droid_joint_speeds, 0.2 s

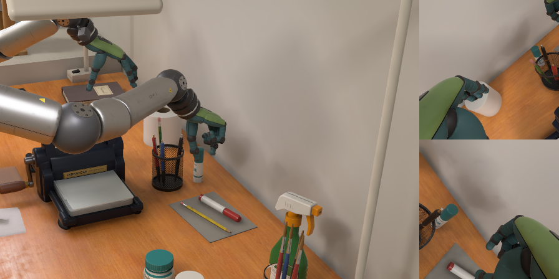R joints 68 12 -73 56 43 -56 25, 732 -42 898, 5 -13 -99, 93 37 0, 20, tips 15 22 124, 15 71 125, 6 43 72, -10 40 65, -21 39 58. L joints 38 37 -30 111 32 -91 36, 570 226 989, 0 0 -100, -100 0 0, 96, tips 15 12 123, 21 -106 124, 4 -106 125, -13 -107 122, -28 -104 102. Camera 153 -1439 1665, 35 83 -44, 93 -37 5

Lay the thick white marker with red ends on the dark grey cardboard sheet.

[0.08, 0.03, 0.05, 0.12, 0.03, -0.16, 0.00, 0.79, 0.000, 0.000, 0.000, 0.000, 0.000, 0.000, 0.000, 0.000, 0.000, 0.000, 0.000, 0.000, 0.000, 0.000, 0.000, 0.00, 0.00, 0.00, 0.00, 0.00, 0.00, 0.00, 0.00, 0.000, 0.000, 0.000, 0.000, 0.000, 0.000, 0.000, 0.000, 0.000, 0.000, 0.000, 0.000, 0.000, 0.000, 0.000]
